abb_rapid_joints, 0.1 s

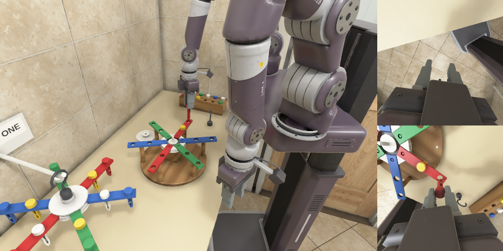R joints 2 13 42 112 1 13 -27, 339 -197 997, 0 1 -100, 40 -92 -1, 23. L joints 30 20 32 138 0 -10 -75, 221 282 986, -1 -1 -100, -71 -70 1, 38. Torso joints 839. Base. Camera 337 657 1465, 0 -83 -56, -100 -1 1
T_ROB_R: MoveAbsJ [1.9,13.4,42.3,111.9,1.4,12.5,-26.9], vmax, fine, tool0;
T_ROB_R: g_MoveTo 22.9;
T_ROB_L: MoveAbsJ [30.1,19.6,32.5,137.9,-0.3,-9.5,-75.2], vmax, fine, tool0;
T_ROB_L: g_MoveTo 37.8;
Set_torso [839.0];
Set_base [0.0,0.0,0.0];

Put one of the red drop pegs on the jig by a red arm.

T_ROB_R: MoveAbsJ [1.6,15.6,43.3,110.5,1.4,10.9,-26.7], vmax, fine, tool0;
T_ROB_R: g_MoveTo 0.0;
Set_base [0.0,-0.1,0.0];
